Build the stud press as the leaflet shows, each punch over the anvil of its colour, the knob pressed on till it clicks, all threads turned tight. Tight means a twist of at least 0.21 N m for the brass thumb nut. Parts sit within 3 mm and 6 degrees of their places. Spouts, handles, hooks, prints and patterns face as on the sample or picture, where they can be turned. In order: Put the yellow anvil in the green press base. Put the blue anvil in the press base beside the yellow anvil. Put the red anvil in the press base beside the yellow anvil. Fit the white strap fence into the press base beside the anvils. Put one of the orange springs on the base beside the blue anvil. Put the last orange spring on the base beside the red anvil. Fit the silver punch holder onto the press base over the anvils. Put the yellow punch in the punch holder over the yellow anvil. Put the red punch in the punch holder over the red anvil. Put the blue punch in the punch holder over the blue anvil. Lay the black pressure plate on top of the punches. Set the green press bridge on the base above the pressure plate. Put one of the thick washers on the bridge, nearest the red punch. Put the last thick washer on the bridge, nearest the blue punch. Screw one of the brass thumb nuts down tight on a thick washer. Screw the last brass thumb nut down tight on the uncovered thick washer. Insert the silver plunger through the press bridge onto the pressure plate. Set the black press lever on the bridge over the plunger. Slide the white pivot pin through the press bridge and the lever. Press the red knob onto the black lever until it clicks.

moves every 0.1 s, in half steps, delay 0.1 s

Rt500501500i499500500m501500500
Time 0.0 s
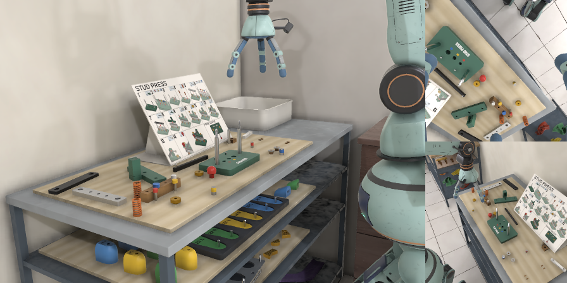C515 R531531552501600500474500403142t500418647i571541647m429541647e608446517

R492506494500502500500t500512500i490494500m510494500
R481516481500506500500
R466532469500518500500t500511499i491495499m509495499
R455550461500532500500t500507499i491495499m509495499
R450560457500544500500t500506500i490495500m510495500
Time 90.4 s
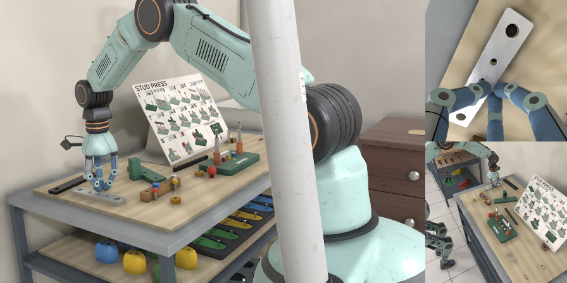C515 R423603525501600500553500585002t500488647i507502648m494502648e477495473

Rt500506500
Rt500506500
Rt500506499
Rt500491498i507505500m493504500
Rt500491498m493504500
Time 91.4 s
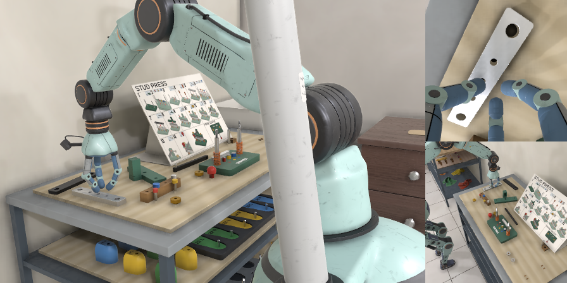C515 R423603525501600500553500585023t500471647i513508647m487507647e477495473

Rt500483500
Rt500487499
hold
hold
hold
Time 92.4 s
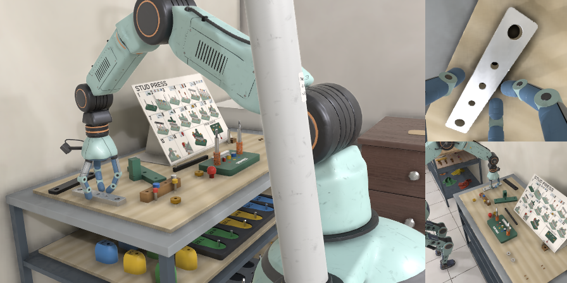C515 R423607525501600500553500585037t500451647i513508647m487507647e476497474

hold
hold
R500502500t500505500i495497500m505497500
hold
Rt500505500i495497500
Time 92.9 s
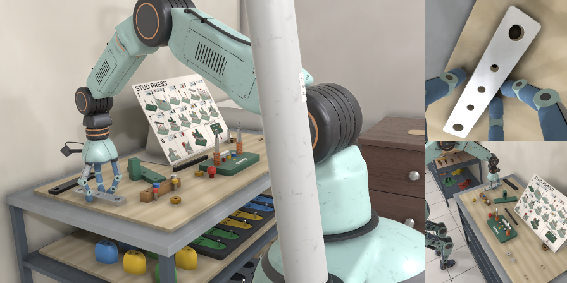C515 R423607525500600500553500585029t500455647i510506647m491505647e476497474

R500504500t500505500i495497500m505497500
Rt500505500i495497500m505497500
Rt500501500i495497500
R500502500t500510498i488493492m512493492
R500494500t500521494i477487481m523487481
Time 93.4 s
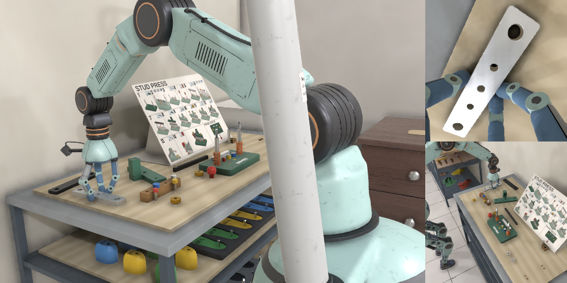C515 R423607525501600500553500585021t500458647i506503647m494503647e476497474

R500484500t500530490i470483471m530483471
R500476500
R501478498t500530490i470483473m530483473
R500484500t500529490
hold
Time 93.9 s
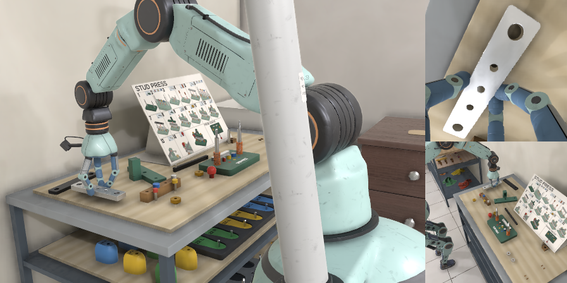C515 R423603525501600500553500585019t500459646i505502646m495502646e477494473

hold
hold
R513484509
R528466521500496500500
R545452534500486500500
R559446546500478500500
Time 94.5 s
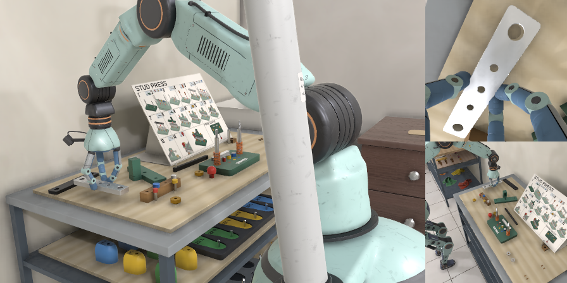C515 R427598528500600500551500586019t500459646i505503646m495503646e481490474

R567444553498470499500
R570444556499464497500
R570446556501462498500
R570446556501458498500
R572448557499456497500
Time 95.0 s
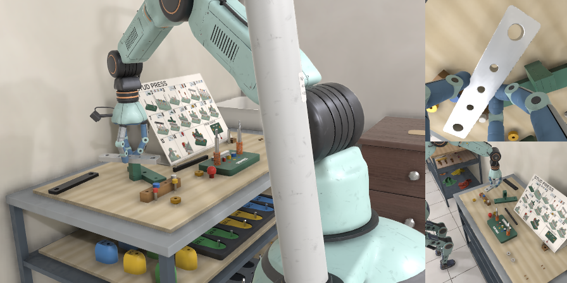C515 R448582544501600500517500598019t500459646i505503646m495503646e492483478

R574450558498454499500
R574452558498452499500
R574454558499452497500
R575458559498452499500
R575460559498452499500
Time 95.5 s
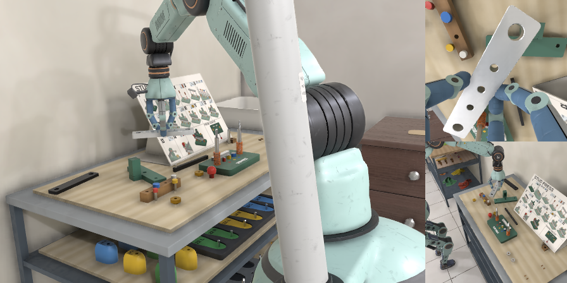C515 R466570558502600499477501597019t500459646i505503646m495503646e502483484

R577464560500454500500
R576466562500454500500
R578472563500454500500
R580478563500456500500
R580490563498460499500
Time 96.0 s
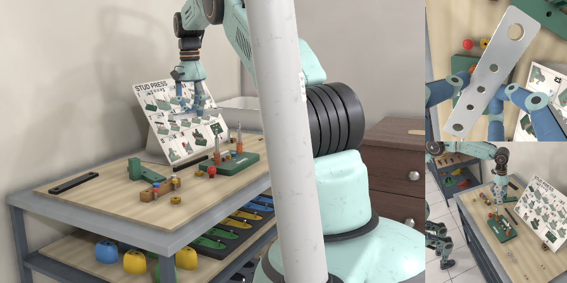C515 R488561575502600499437502578019t500459646i505503646m495503646e512489493

R578504563498462499500
R567532554500468500500
R552554543502474501500
R530554524
R512542511501496498500
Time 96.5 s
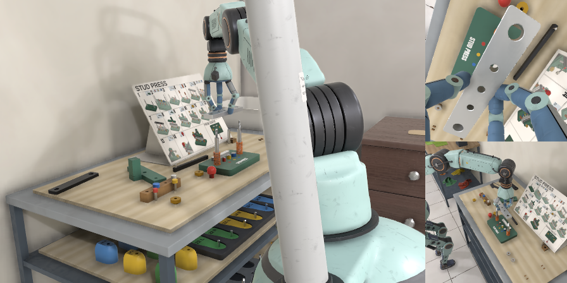C515 R506568589501600498417502556019t500459646i505503646m495503646e520505504

R502522501
R498508499500500500500
hold
hold
R501502498
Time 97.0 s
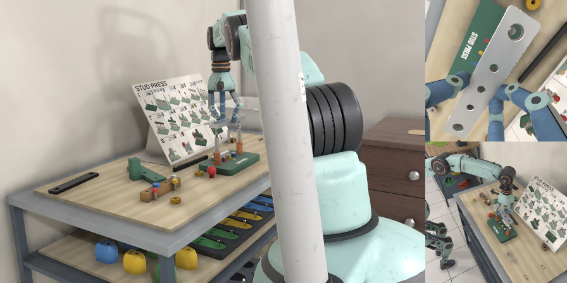C515 R507573590501600498417502555019t500459646i505503646m495503646e520506504

R503504499
hold
R500500500
hold
hold
R500508500500500496500
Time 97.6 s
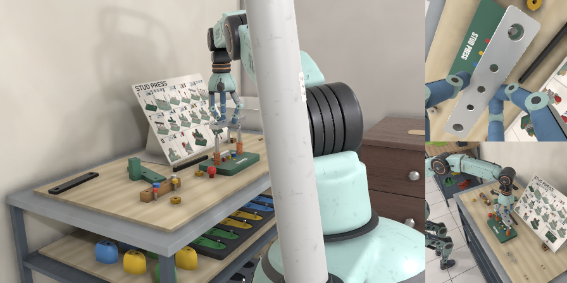C515 R507573590501600499417502555019t500459646i505503646m495503646e520506504

R500518500498500495500
R498526499
R500528500
R501522498
R500516500
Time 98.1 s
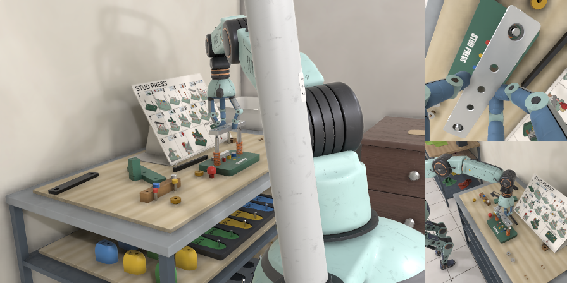C515 R507580590504600498417504555019t500459646i505503646m495503646e519508505

R500514500
R500516500
R500520500
R500522500
R500524500
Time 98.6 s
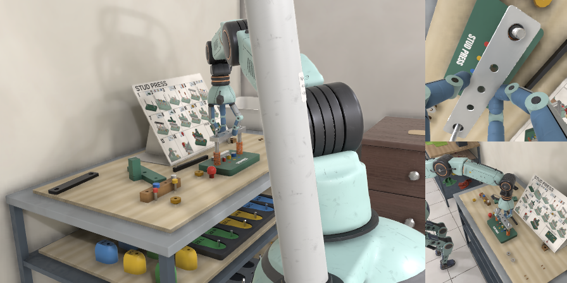C515 R507585590504600498417504555019t500459646i505503646m495503646e519510506

R500524500
R501524498
R500522500
R500518500
R500514500
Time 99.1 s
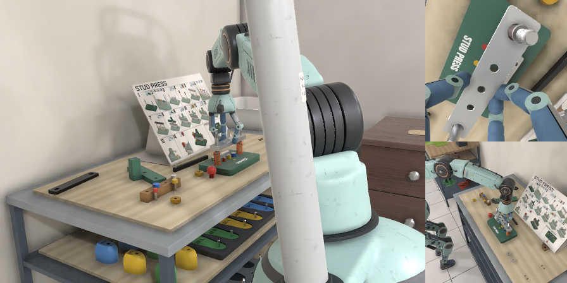C515 R507592589504600498417504555019t500459646i505503646m495503646e519512506

hold
R500500500
hold
hold
R500500500t500483500i503502499m497502499
Rt500475499i507504500m493504500
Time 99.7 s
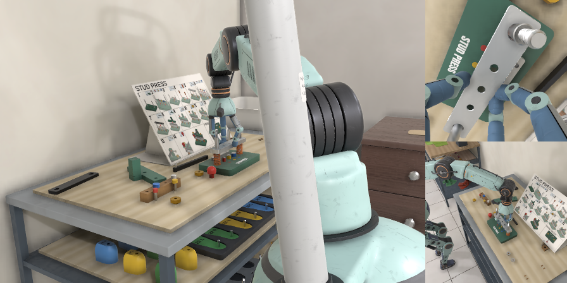C515 R507593590504600498417504555024t500454646i506503646m494503645e519512506

Rt500473499
R503500499t500487498i508505501m492505501
Rt500504500
Rt500511501
Rt500510502
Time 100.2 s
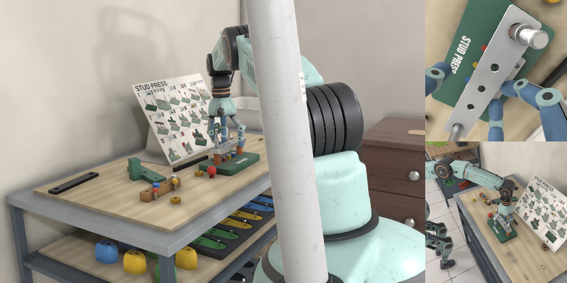C515 R507593589504600498417504555046t500440646i515508646m486508646e519512506

hold
hold
R500482500t500506500i504502500m496502500
R501462498t500512499
R498442495501502498500
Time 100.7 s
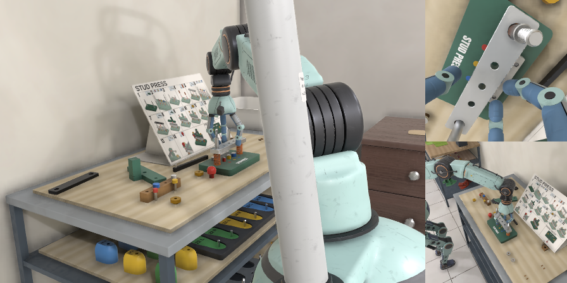C515 R507587589504600498417504555043t500453646i518510646m482510646e519510506

R493430487501506498500t500512500
R480424469500510500500t500512500
R470422449499514502500t500511500
R460440430502518501500t500512500
R451462416502520501500t500511500
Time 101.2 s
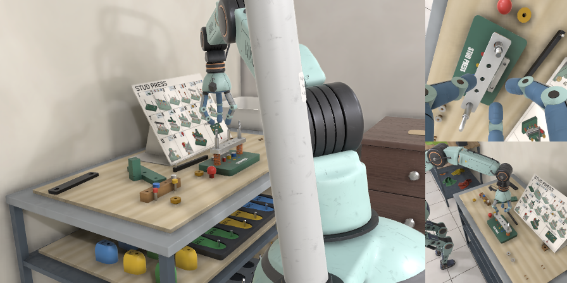C515 R499569577504600499424503565032t500471646i519510646m481510646e516490495

R446484412499520502500t500501500i496498499m503498499
R446500409499520502500t500508497i486493494m514493494
R447516410499520502500t500503499i497499499m503499499
R447526410499522502500t500513496i489494494m512494494
R449536415500522500500t500500502i508504504m492504504
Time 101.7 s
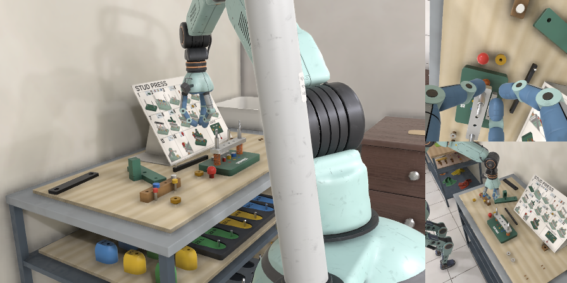C515 R486571555502600499437502578015t500479645i511507643m489507643e510473478

R452544419500520500500t500502499i498499499m501499499
R456554423499518502500t500496503i509505504m490505504
R460564430501518503500
R465570441499516502500
R472576454499512502500
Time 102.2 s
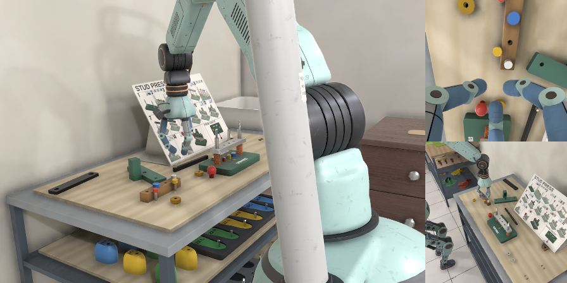C515 R474586535502600500452501588026t500478647i517510646m482510646e503471472

R482566473499508502500
R493548487
R498524495
hold
hold
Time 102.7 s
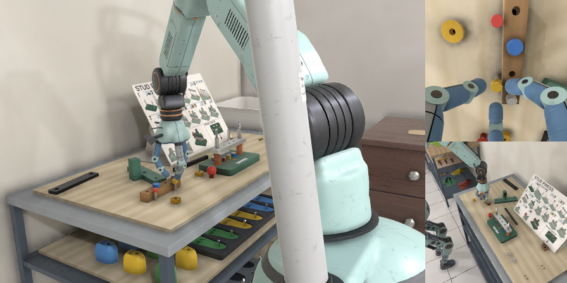C515 R471597530501600500455501589027t500478647i518510646m481511646e500474474

hold
R501508503
R501518503502500501500
R499520502
R500516500
R500508500
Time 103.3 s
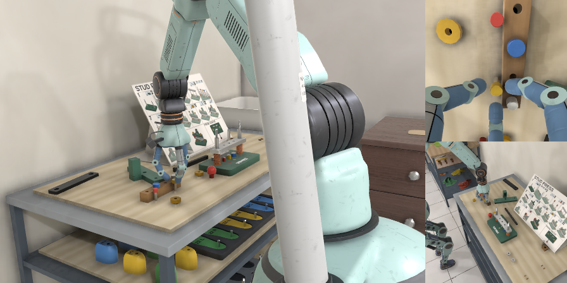C515 R471601531500600500455500589027t500478647i518510646m481511646e499476475

hold
hold
Rt500506499i496498500m504498500
hold
R500502500t500505500m504498500
Rt500504500i496498500m504498500
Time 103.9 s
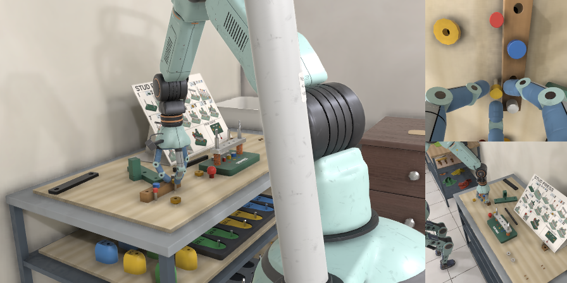C515 R471601531500600500455500589018t500484646i515509646m485509646e499476475

Rt500504500m504498500
Rt500505500i497498500m504498500
Rt500499500i496498500m504497500
Rt500501499i499499499m502499499
Rt500504498i495497498m506497497
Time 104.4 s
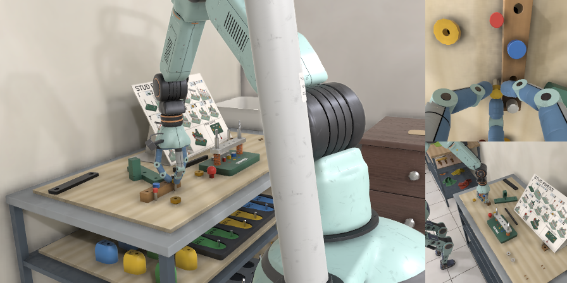C515 R471601531500600500455500589013t500485647i513507646m487507647e499476475

Rt500509496i492495495m509495494
Rt500510496i490494495m511494494
hold
Rt500508496
Rm510493494
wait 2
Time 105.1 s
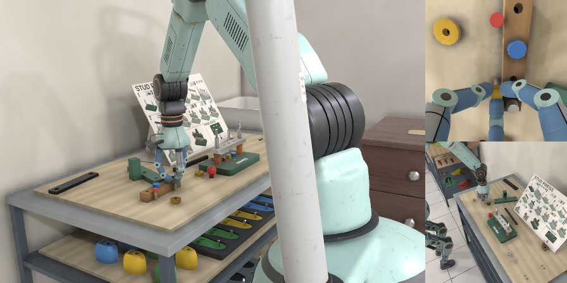C515 R471601531500600500455500589011t500487646i512507646m488507646e499476475

R500486500
R500470500
R500464500
R500468500
R500482500
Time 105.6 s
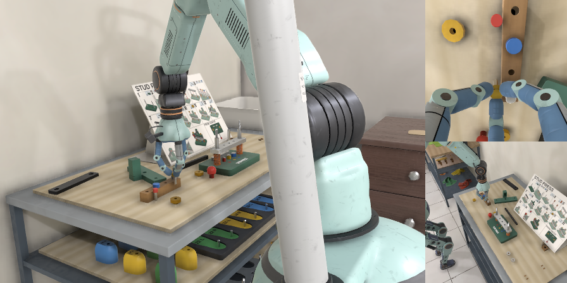C515 R471595531500600500455500589011t500487646i512507646m488507646e501473473

R500494500
hold
hold
R516490508
R533480519500498500500
R553476532500496500500
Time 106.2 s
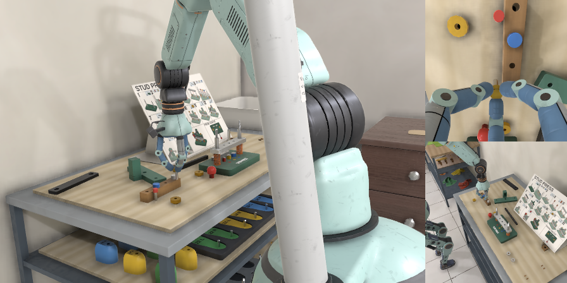C515 R476591534500600500454500589011t500487646i512507646m488507646e503471472

R568476542500492500500
R575476550500490500500
R576478553499490502500
R577480555499488502500
R578480558502486501500
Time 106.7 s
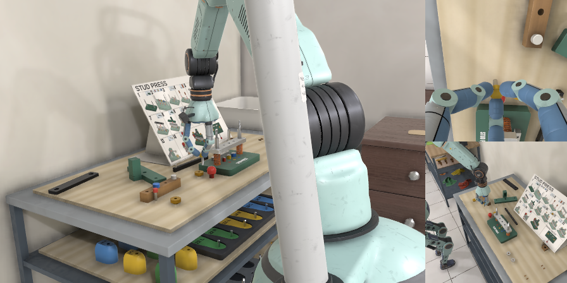C515 R497585548499600500445499584011t500487646i512507646m488507646e513471477

R575482563502484501500
R570484565501484503500
R567484570501486503500
R560486576502486501500
R546490582504486502500
